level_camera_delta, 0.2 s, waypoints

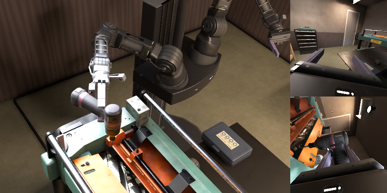R -83 974 930, 8 -4 -100, 4 -100 5, 54. L 800 1142 1567, 17 14 -98, -98 15 -15, 110. Camera 1269, 5 69 72, 100 -7 0

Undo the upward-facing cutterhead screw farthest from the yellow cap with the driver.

R500501498498495506491 L500500500500500500500
